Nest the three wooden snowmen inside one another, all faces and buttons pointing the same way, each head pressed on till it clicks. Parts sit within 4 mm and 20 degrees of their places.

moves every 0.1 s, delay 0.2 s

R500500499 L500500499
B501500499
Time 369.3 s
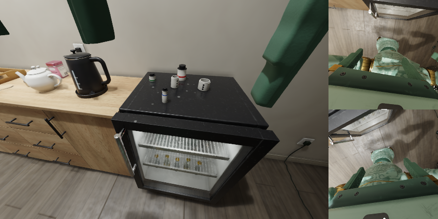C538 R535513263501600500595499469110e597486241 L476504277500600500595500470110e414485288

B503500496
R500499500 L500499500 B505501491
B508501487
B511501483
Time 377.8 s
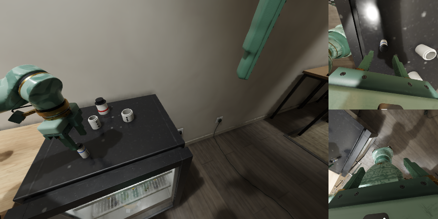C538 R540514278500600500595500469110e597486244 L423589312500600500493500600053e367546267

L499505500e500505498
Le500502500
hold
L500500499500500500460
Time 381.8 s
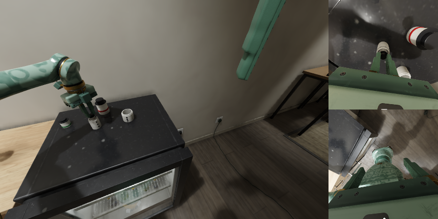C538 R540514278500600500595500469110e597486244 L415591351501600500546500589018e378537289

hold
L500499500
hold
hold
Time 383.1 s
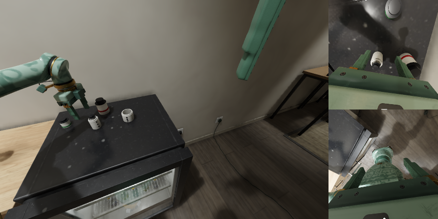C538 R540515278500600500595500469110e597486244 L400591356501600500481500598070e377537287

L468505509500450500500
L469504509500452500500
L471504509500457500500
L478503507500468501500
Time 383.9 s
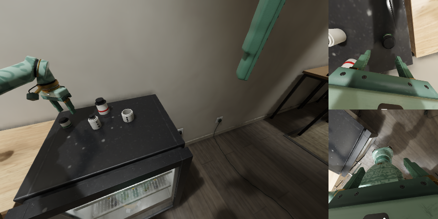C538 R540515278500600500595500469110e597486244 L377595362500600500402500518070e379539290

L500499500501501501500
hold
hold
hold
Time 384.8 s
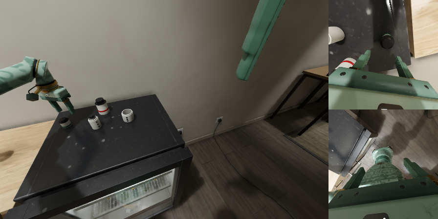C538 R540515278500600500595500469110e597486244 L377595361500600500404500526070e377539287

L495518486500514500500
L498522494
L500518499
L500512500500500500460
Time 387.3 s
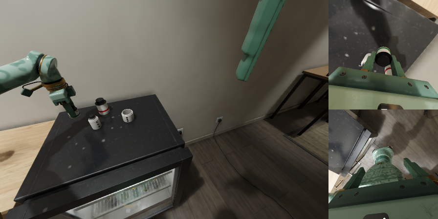C538 R540515278500600500595500469110e597486244 L400587353499600501464499593041e375538284

L532492497499535499500e506494510
L521495498499526500500e505495508
L513497499500517500500e502497504
L506498498500508500500e501499501
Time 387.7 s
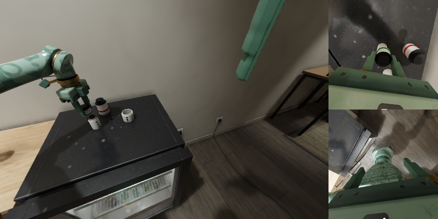C538 R540515278500600500595500469110e597486244 L414584351500600500513500599041e378535288

L502499499e500499500
hold
hold
hold
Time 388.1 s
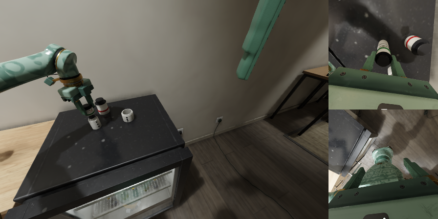C538 R540515278500600500595500469110e597486244 L415583351500600500520500598041e378535289

hold
L500503499500501500500
L500507499
L500511500
L500512500
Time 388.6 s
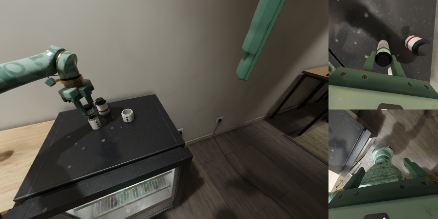C538 R540515278500600500595500469110e597486244 L415585351500600500521500598041e378535289

L500512499
L500510499
L500509500
L500509500
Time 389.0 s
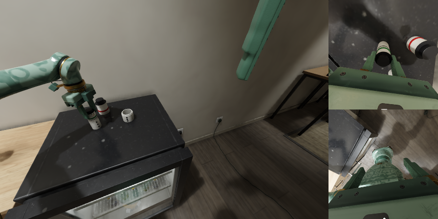C538 R540515278500600500595500469110e597486244 L415590351500600500521500598041e378537289

L500508500
L500507499
hold
L500507500
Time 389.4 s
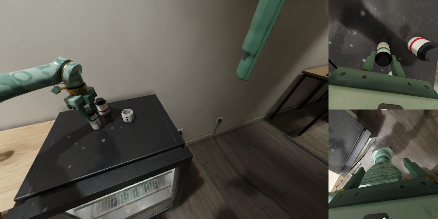C538 R540515278500600500595500469110e597486244 L415593351500600500521500598041e378537289

hold
hold
L499502499499500500500
L499496499
L500487499
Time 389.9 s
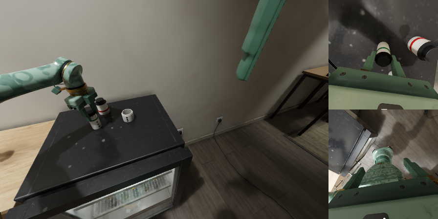C538 R540515278500600500595500469110e597486244 L416593351500600500521500598041e378537289

L503478500500501500500
L511472503500506500500
L522470508500512500500
L534478513500520500500
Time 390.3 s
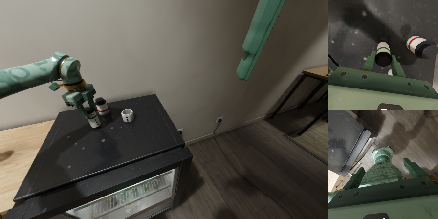C538 R540514278500600500595500469110e597486244 L417586351500600500523500597041e380535290

L544488516500527500500
L548493517501530500500
Re500500499 L547495517501531500500e533486526
L541495515501531499500
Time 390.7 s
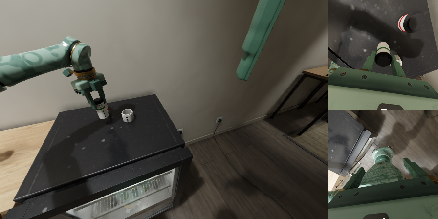C538 R540515278500600500595500469110e597486244 L433578357500600499554501584041e391529302

L534496512501530499500
L524498508501523499500
L514499505500515500500
L506498502500508500500
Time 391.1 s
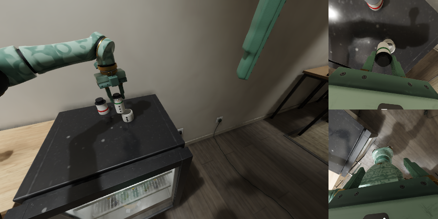C538 R540514278500600500595500469110e597486244 L450576363500600500585500552041e402525309

L502499500
hold
hold
hold
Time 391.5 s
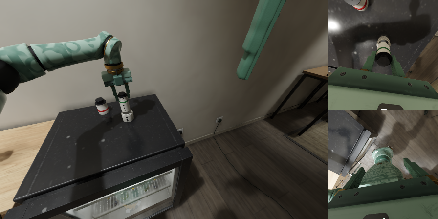C538 R540514278500600500595500469110e597486244 L452576365500600500590500543041e404524310

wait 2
L500504501
L500510502
L500515501
L500519500
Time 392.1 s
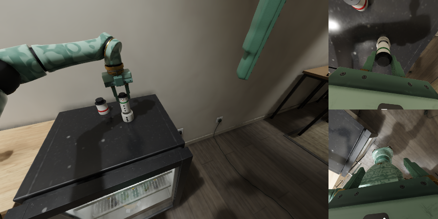C538 R540514278500600500595500469110e597486244 L452578365500600500590500543041e404525311

L500522500
L500523500
L500518499
L500511499500500500525
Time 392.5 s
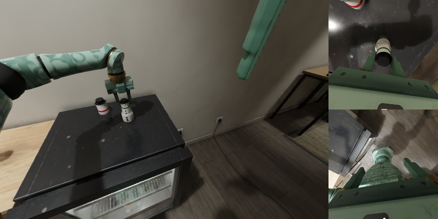C538 R540514278500600500595500469110e597486244 L452588365500600500590500543041e404530311

hold
hold
hold
hold
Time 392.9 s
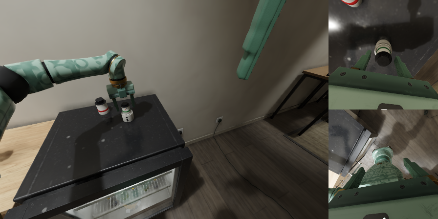C538 R540514278500600500595500469110e597486244 L452591365500600500590500543066e404531311

hold
L499494500
L498486500
L493477501500498500500
L485473504500496500520
L473480508500492500500
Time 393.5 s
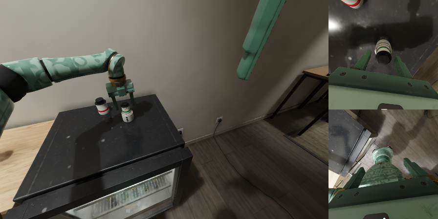C538 R540514278500600500595500469110e597486244 L451587365500600500590500544066e403529311

L462491512500488500500
L455500514500485500500
L454506514500484500500
L459507512500485500500
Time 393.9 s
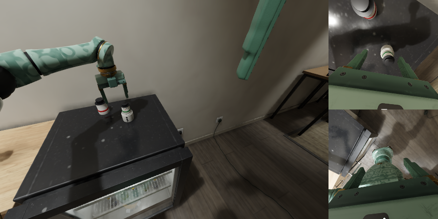C538 R540514278500600500595500469110e597486244 L438580370500600500583500556086e399527308

L466505510500486500500
L477503507500488501500
L486502504501492501500
L494501502
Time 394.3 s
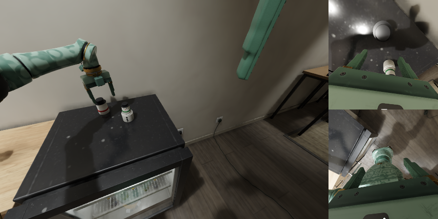C538 R540514278500600500595500469110e597486244 L421583375501600499568500573086e397529307

L498500500500499500500
L500499500
hold
hold
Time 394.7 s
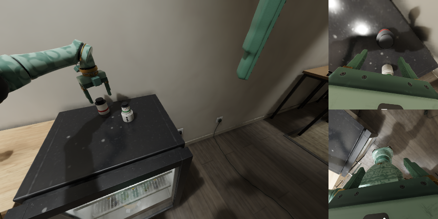C538 R540514278500600500595500469110e597486244 L419583376500600500564500577086e397530307

hold
L496504503
L492509507
L487517510
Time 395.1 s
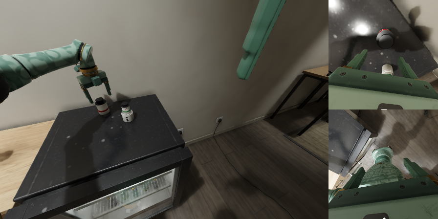C538 R540514278500600500595500469110e597486244 L418584377500600500564500577086e397530307

L485523512
L488526509
L494525505
L497520502
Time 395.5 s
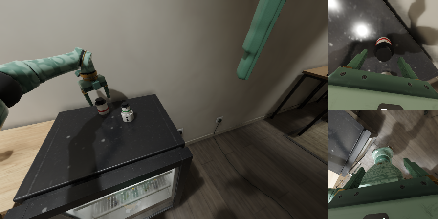C538 R540514278500600500595500469110e597486244 L413594381500600499564500577086e400535310

L499514500
L500507500
hold
hold
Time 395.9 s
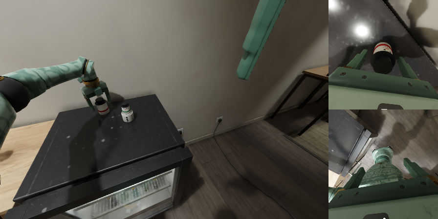C538 R540514278500600500595500469110e597486244 L412600382500600500564500577086e401538310

L500499499500500500460
L500499499500500500460
L500499499500500500460
hold
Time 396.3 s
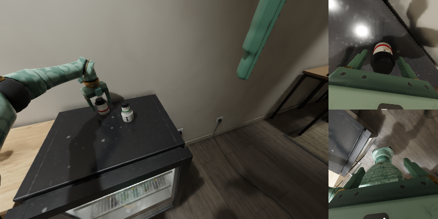C538 R540514278500600500595500469110e597486244 L412600382500600500564500577056e401538310

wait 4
L500493500
L501485499500499500500
L504477497500497500500
L508472496500493500500
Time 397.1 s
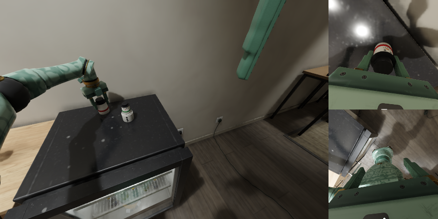C538 R540514278500600500595500469110e597486244 L412598382500600500564500577056e401536310

L512472495500483500500
L517475493500473500500
L521480491499462500500
L524483490499454500500
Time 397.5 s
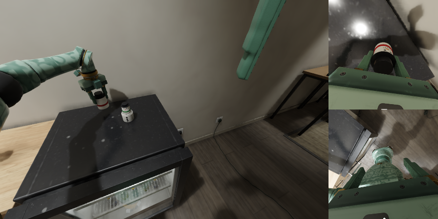C538 R540514278500600500595500469110e597486244 L416587380500600500548500588056e400531309

L525484490500451500500
L525486489499450500500
L526486489499449499500
L527486489500448500500
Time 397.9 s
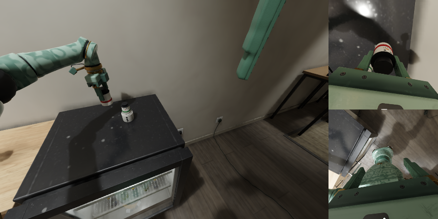C538 R540514278500600500595500469110e597486244 L427580376500600500480499598056e400529309

L526487489500448500500
L526487489499449500500
L525486489499449499500
L525487489499450500500
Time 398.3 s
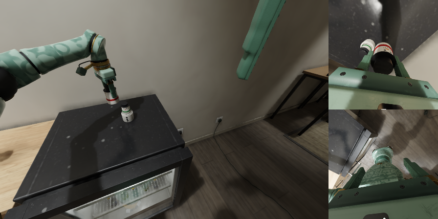C538 R540514278500600500595500469110e597486244 L438574371500600501417499555056e402528310

L524490490499456500500
L521493491500464500500
L514500494500474500500
L506506497500484500500
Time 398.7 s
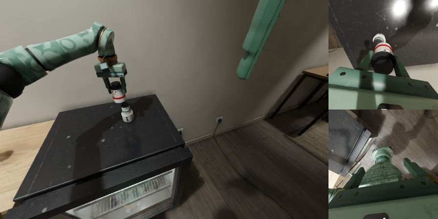C538 R540514278500600500595500469110e597486244 L449569367500600500401500488056e405528311

L501506499500493500500
hold
hold
hold
